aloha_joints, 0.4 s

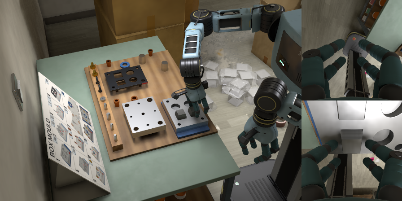R joints 81 32 -85 97 -88 96 -25, 429 -99 79, -20 -1 -98, 1 -100 1, 45, tips 19 -31 131, 19 30 131, -19 29 131, -19 -30 131. L joints 110 65 -88 110 -75 106 -20, 422 280 247, -1 0 -100, 39 -92 0, 22, tips 19 19 131, 19 -19 131, -19 -19 131, -19 18 131. Torso joints 724. Base. Camera 868 790 1037, -19 -71 -68, -95 30 -4
[1.913, 1.139, -1.537, 1.924, -1.307, 1.846, -0.349, 0.19, 0.019, 0.019, 0.131, 0.019, -0.019, 0.131, -0.019, -0.019, 0.131, -0.019, 0.018, 0.131, 1.412, 0.565, -1.488, 1.697, -1.528, 1.683, -0.438, 0.40, 0.019, -0.031, 0.131, 0.019, 0.030, 0.131, -0.019, 0.029, 0.131, -0.019, -0.030, 0.131, 0.724, 0.000, 0.000, 0.000]

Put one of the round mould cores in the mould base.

[1.914, 1.139, -1.536, 1.925, -1.307, 1.846, -0.348, 0.20, 0.019, 0.019, 0.132, 0.019, -0.019, 0.131, -0.019, -0.019, 0.131, -0.019, 0.019, 0.131, 1.480, 0.650, -1.422, 1.753, -1.454, 1.756, -0.383, 0.34, 0.019, -0.026, 0.131, 0.019, 0.025, 0.131, -0.019, 0.025, 0.132, -0.019, -0.026, 0.132, 0.724, 0.000, 0.000, 0.000]
